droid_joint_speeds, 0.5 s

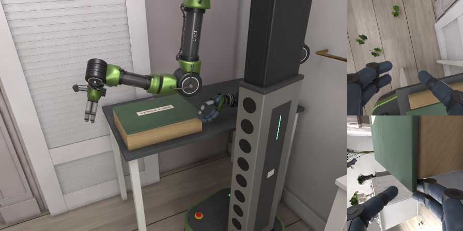R joints -56 -28 80 152 -57 18, 186 89 105, 21 87 -44, -3 -44 -90, 20, tips 0 -19 145, 12 17 146, -12 18 146. L joints 68 0 110 44 -95 86, 320 589 224, 19 26 -95, 87 -49 4, 40, tips 0 29 146, 12 -28 147, -12 -28 147. Torso joints 788. Base. Camera -675 858 715, 73 -51 -46, -59 -81 -4

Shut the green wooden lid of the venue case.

[0.00, -0.01, -0.01, 0.00, -0.02, -0.02, 0.66, 0.000, -0.028, 0.001, 0.000, 0.033, 0.002, 0.000, 0.029, 0.002, 0.00, 0.00, 0.00, 0.00, 0.00, 0.00, 0.55, 0.000, 0.024, 0.000, 0.000, -0.023, 0.000, 0.000, -0.023, 0.000, 0.000, 0.000, 0.000, 0.000]
